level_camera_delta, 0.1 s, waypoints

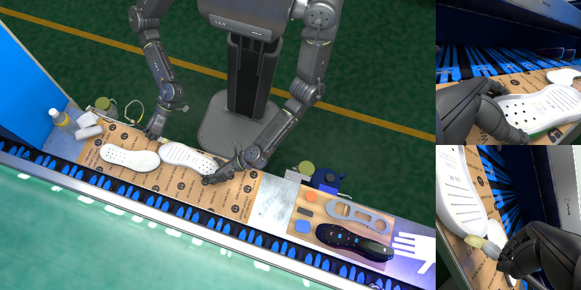R -278 1178 496, -50 87 -5, -15 -14 -98, 10, tips 13 24 105, 17 47 104, 4 45 105, -10 44 102, -23 43 92. L -59 1226 376, -66 65 39, 51 1 86, 70, tips 15 1 105, 18 -81 105, 3 -81 105, -11 -81 102, -23 -78 91. Base. Camera 1252, -2 93 36, 100 2 0

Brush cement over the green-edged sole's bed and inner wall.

R488500478500498500490t497524491i500490496m499493496r501494498l501500499 L500500500501500500486t497488501i500507501m500505500r500502500l498500500 B500500500
